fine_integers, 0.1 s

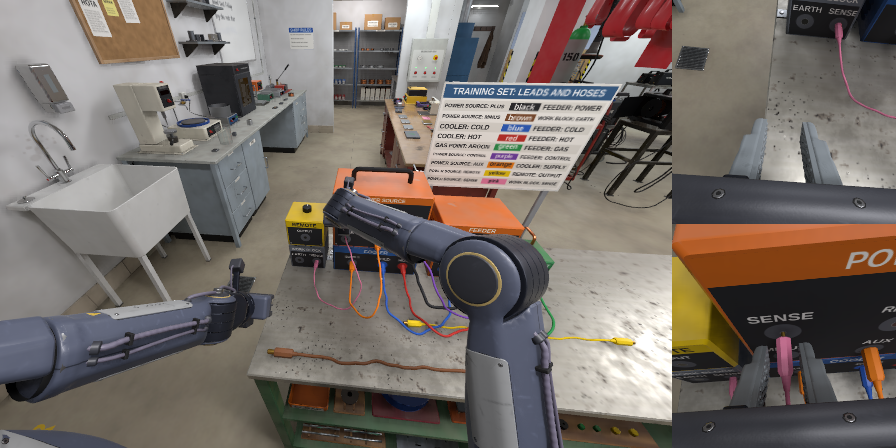R 672 39 240, 70 0 -71, 0 -100 0, 25. L 440 241 155, 71 0 -71, 0 -100 1, 28. Base. Camera 60 10 690, 80 8 -59, 10 -100 0
67193,3942,23979,29009,50,11962,2520,43982,24127,15541,28957,14,12040,2820,0,0,0

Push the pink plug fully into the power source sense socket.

67185,3953,23992,29013,49,11991,296,43983,24128,15538,28956,14,12038,2820,-9,-5,-2
